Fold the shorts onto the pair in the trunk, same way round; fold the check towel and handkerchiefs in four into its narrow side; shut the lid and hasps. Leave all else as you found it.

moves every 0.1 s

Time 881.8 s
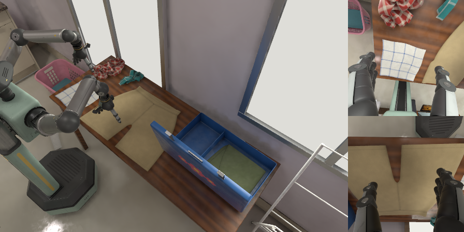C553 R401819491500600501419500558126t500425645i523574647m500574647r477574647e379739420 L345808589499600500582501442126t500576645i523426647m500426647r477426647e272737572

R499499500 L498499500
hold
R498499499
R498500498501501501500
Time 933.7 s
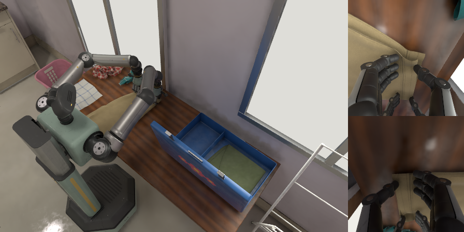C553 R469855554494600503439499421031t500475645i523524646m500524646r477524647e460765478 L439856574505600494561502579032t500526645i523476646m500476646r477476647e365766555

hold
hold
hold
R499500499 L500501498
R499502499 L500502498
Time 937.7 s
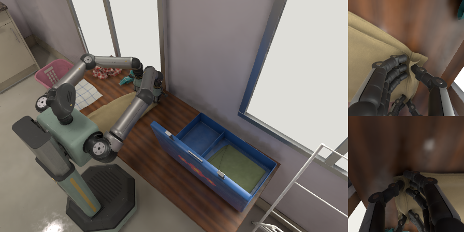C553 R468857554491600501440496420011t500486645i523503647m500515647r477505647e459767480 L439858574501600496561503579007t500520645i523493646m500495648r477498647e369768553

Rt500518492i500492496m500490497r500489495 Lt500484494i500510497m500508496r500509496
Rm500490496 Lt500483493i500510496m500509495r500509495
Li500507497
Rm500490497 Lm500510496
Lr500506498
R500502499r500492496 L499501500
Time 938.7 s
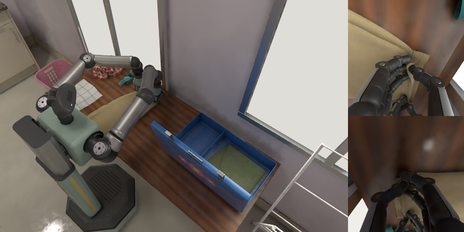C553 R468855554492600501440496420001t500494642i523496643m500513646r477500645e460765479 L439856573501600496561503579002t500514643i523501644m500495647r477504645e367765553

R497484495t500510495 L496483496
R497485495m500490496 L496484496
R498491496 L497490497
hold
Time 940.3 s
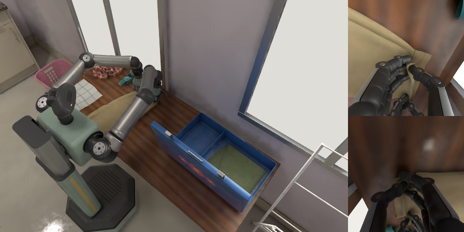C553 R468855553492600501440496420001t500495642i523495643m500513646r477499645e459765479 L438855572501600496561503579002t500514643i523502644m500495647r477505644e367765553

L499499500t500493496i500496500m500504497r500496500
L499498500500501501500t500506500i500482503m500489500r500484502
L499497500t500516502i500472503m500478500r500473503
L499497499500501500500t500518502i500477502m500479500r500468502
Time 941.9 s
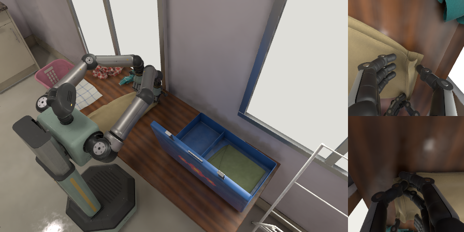C553 R468855553492600501440496420000t500495642i523495643m500514647r477496644e459765479 L440853576499600495563504577044t500532645i523470647m500470647r477470647e371766550

hold
hold
L499503500
L499507501
L499509502501500499500
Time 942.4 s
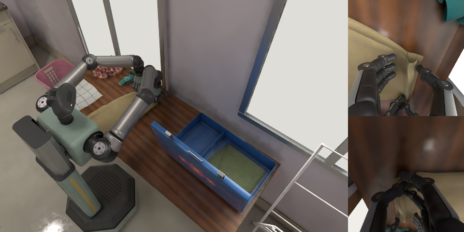C553 R468855553492600501440496420000t500495642i523495643m500514647r477496644e459765479 L440855577499600495563504577044t500532645i523470647m500470647r477470647e372767550

L498508502
L498504501
L499501499
hold
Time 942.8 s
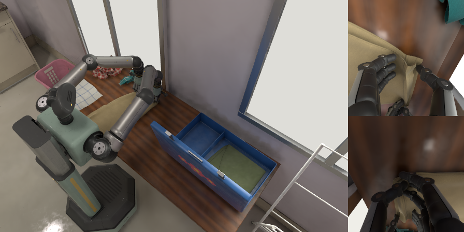C553 R468855554492600501440496420000t500495642i523495643m500514647r477496644e459765479 L439857578500600496563503577044t500532645i523470647m500470647r477470647e371768551

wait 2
L499500499
L499502499
L499503499
L499503499
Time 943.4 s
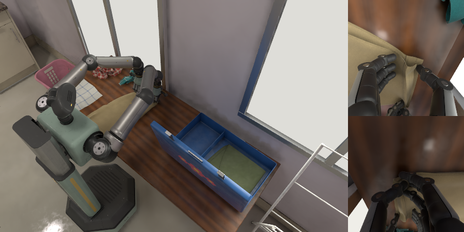C553 R468855553492600501440496420000t500495642i523495643m500514647r477496644e459765479 L439858578500600496563503577044t500532645i523471647m500470647r477470647e371768551

L499503498
L499504498i500499500
hold
hold
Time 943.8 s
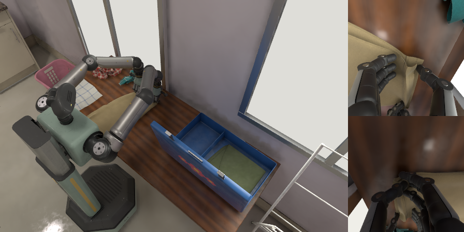C553 R468855553492600501440496420000t500495642i523495643m500514647r477496644e459765479 L439859578500600496563503577044t500532645i523471646m500470647r477470647e371769551

hold
Lr500499500
hold
Li500498501m500499500
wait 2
Lt500496500i500502501m500503500r500504500
Lt500495500i500504500m500505500r500505500
Lt500495500i500504500r500505500
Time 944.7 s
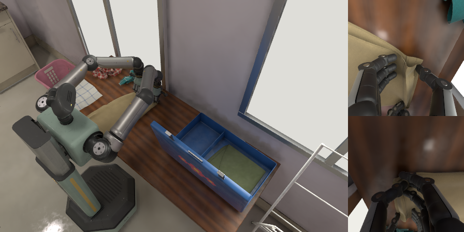C553 R468855553492600501440496420000t500495642i523495643m500514647r477496644e459765479 L439859577500600496563503577039t500529645i523472646m500472646r477473647e371769551

L500502499t500495500i500505500m500505500r500505500
Ri500499500 Lt500495500m500505500r500505500
L500503500t500495500i500504500r500505500
Lt500495500i500504500m500505500r500505500
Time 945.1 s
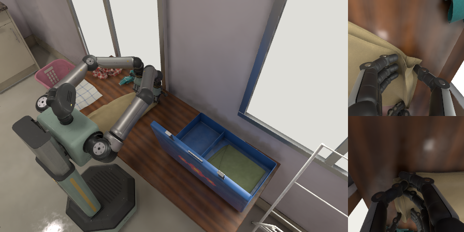C553 R468855553492600501440496420000t500495642i523494643m500514647r477496644e459765479 L439859577500600496563503577031t500525645i523475646m500476646r477476647e371769551

Lt500495500i500504500m500505500r500506500
Lt500494500i500504500r500506500
Li500504500m500505500r500506499
Lt500494500i500504500m500505500r500507499
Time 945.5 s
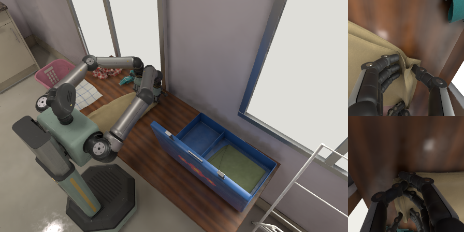C553 R468855553492600501440496420000t500495642i523494643m500514647r477495644e459765479 L439859577500600496563503577024t500520645i523477646m500478647r477479647e371769551

Rr500497499 Lt500494500i500504500m500505500r500507499
Lt500494500i500505501m500506500
Lt500494500i500505500r500505500
Lt500493499i500505500m500501499r500505500
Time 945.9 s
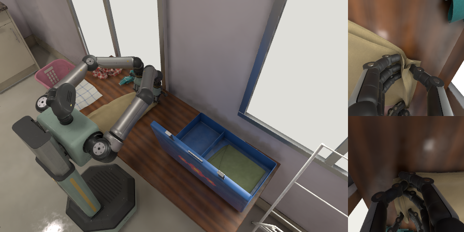C553 R468855553492600501440496420001t500495642i523494643m500514647r477495644e459765479 L439859577500600496563503577016t500515646i523479647m500481647r477486647e371769551

Rt500510495 L499503500t500493499i500506499r500505500
Lt500493499r500506499
Li500501499r500506499
Lt500494500r500506500
Lt500494499m500499500r500506499
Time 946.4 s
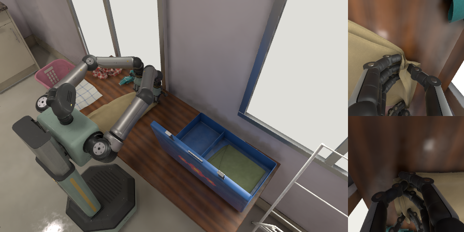C553 R468855553492600501440496420000t500496642i523494643m500514647r477495644e459765479 L439859577500600496563503577011t500510646i523480646m500481646r477488647e371769551

Lt500494499i500499500r500502499
Lt500497498r500504498
Lt500490495i500504499m500504499r500508497
L499503500t500484491i500509498m500509498r500512496
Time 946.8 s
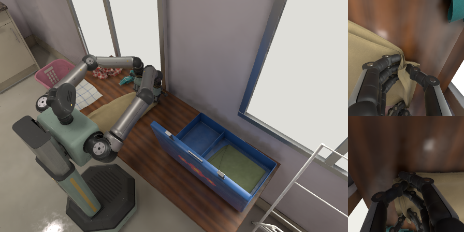C553 R468855553492600501440496420001t500496642i523494643m500514647r477495644e459765479 L439859577500600496564503577007t500506644i523480646m500481646r477489647e371769552

Lt500479488i500511497m500511497r500515494
hold
Lt500484490
hold
L499503500
Lt500484491
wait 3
L498504500
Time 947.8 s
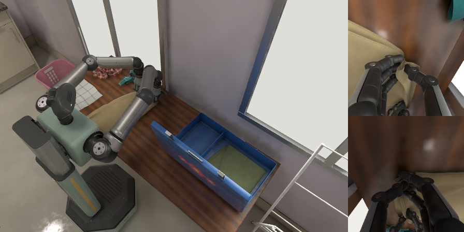C553 R468855553492600501440496420001t500496642i523494643m500514647r477495644e459765479 L440859577500600496564503577004t500503643i523485645m500481646r477491646e371769551

hold
L499503500
hold
hold
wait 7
